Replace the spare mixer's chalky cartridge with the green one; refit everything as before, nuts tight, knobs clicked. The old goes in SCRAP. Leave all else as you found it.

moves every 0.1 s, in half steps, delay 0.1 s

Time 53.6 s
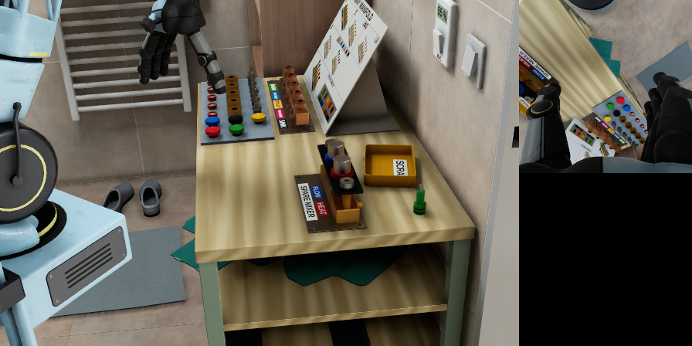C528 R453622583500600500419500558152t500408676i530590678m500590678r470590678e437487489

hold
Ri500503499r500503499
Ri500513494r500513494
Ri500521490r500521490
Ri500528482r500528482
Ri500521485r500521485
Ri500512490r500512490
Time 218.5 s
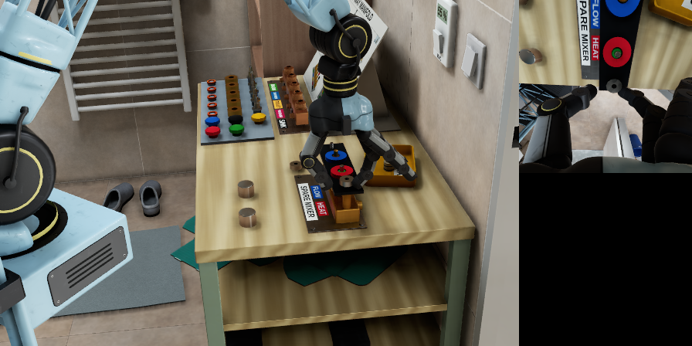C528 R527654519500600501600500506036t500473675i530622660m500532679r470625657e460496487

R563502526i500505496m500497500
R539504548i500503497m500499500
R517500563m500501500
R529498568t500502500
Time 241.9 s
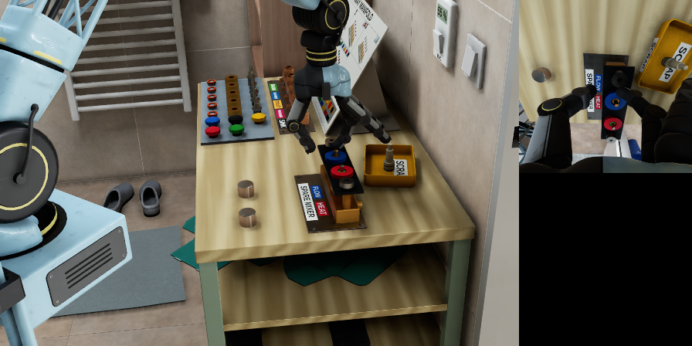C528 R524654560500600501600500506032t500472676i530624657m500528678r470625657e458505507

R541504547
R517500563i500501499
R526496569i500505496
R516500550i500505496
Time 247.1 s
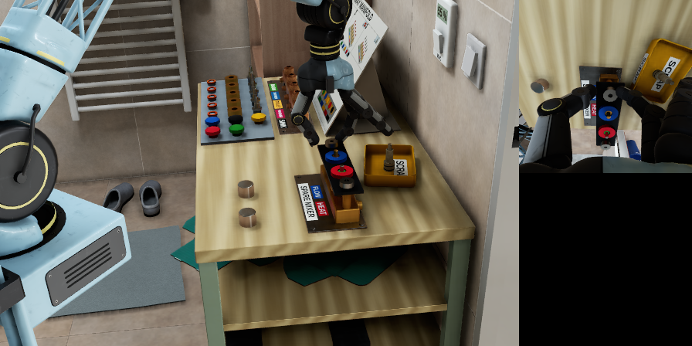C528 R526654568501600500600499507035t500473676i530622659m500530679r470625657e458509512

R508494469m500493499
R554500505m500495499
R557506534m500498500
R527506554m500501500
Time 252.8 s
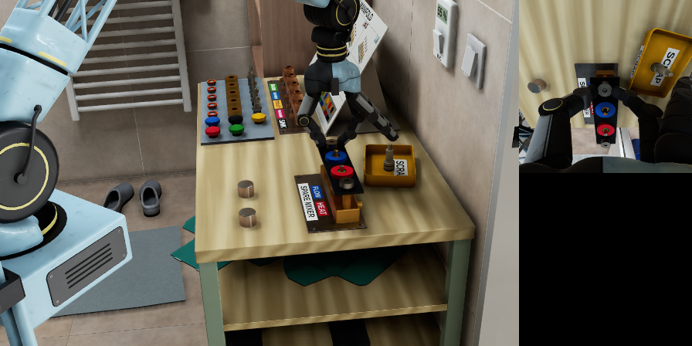C528 R529654567500600500600500497021t500475675i530619662m500520677r470621661e460510512

R498500499500544500500t500509497i500492506m500486495r500492506
R500500500500530500500i500492505r500492506
Rt500509497i500492505m500486495r500492505
Rt500508498i500495503m500487496r500493505
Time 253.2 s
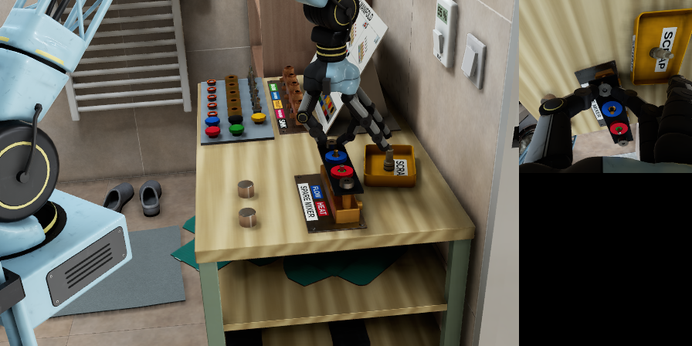C528 R529654567500600500596500472019t500477674i530609670m500519677r470611668e457510515

Rt500504499i500496502m500494498r500496502
Rt500502500i500499500m500497499r500499500
Ri500502498m500496499r500505496
Rm500497499r500504497
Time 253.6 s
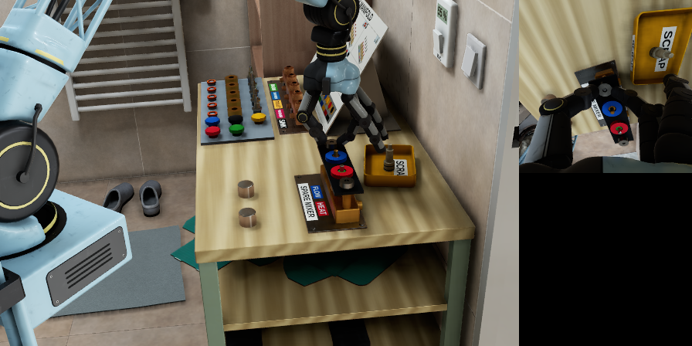C528 R529654567500600500596500472020t500477675i530604672m500520677r470605671e457510515

Rt500501500i500501500m500499500r500501500
Rt500500499i500498502m500499500r500496503
Rt500499500m500501500r500496503
hold
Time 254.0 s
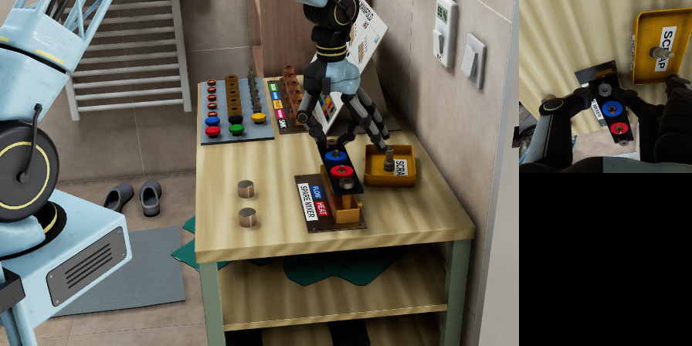C528 R529654567500600500596500472021t500476675i530606671m500520677r470607670e457510515

Rt500499500m500501500
Rt500497500m500503500
R500500500t500491500i500507496m500509500r500506496
R498496499t500487500i500512492m500512500r500512491
R498482499t500491501i500512492m500509501r500512491
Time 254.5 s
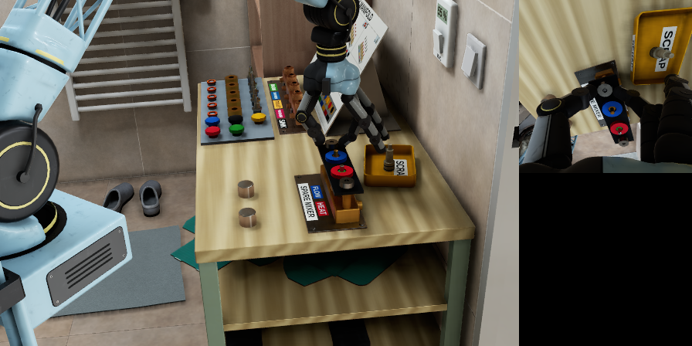C528 R529654567500600500596500472031t500471675i530608670m500526677r470608670e457510515

R493468495500504500500t500496501r500512490
R473468476500512500500i500505496r500509493
R447478455500522500500i500506495r500507495
R420488433500534500500i500507494r500504497
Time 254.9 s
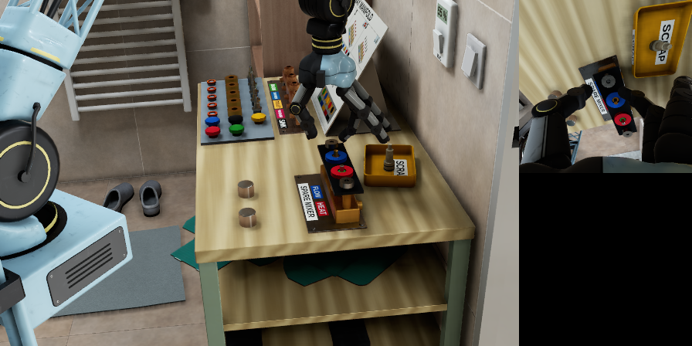C528 R525649564500600500594500467045t500465676i530617664m500533678r470622659e454506512

R400498416500544500500i500506494
R386510404500550500500i500504496
R383522400499552502500r500502498
R388548404499550502500r500502498
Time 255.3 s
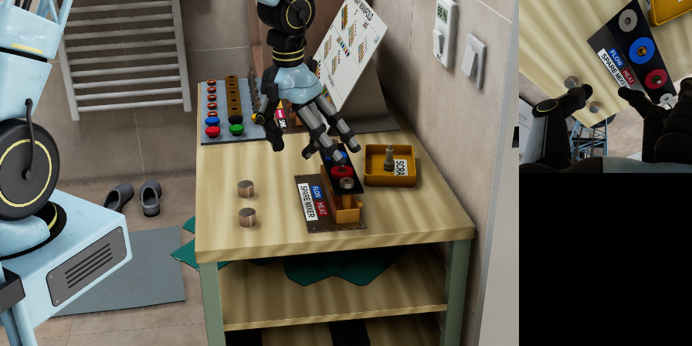C528 R504649546501600501579500439045t500465676i530623658m500533678r470623659e441495504

R401570414499544502500
R428568438497532501500
R458548461497520501500r500503497
R478528480497510501500
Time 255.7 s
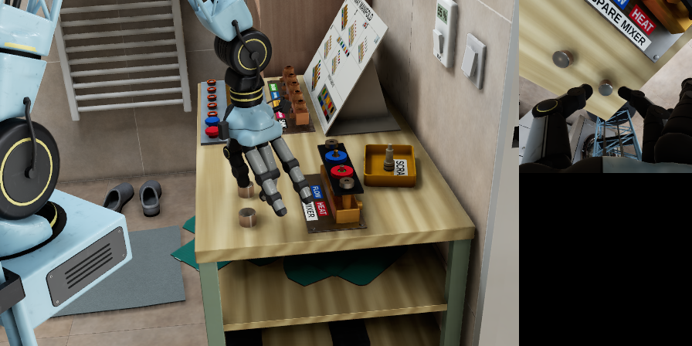C528 R486662531501600501559500419045t500465676i530624657m500533678r470623659e435492502

R487516488499506502500
R493508495
hold
hold
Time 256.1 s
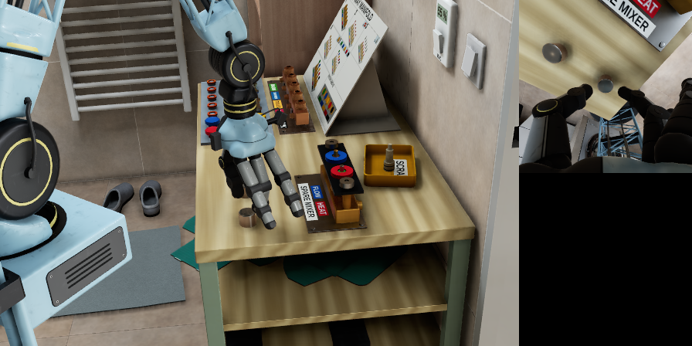C528 R484665529500600500555500417045t500465676i530624657m500533678r470623659e436493503

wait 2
R498514499t500502500m500498500r500502498
R494530498t500506499i500497503m500492498r500500499
R495538496t500502499i500501500m500497499r500502498
R499536497t500501500m500501500r500505496
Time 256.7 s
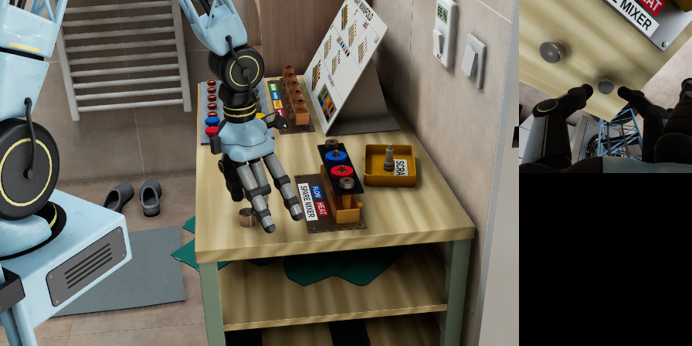C528 R483668529500600500555500417041t500466676i530624657m500531678r470621660e438494505

R500526500t500498500m500503501r500505496
R500516500r500504496
R500506500i500502498
Rr500501499
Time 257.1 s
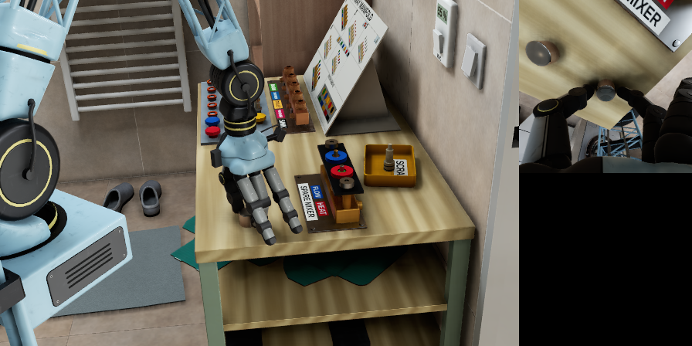C528 R483674528500600500555500417040t500467676i530623659m500531678r470624657e442498508

Rr500504496
hold
Rr500504497
hold
Rr500502498
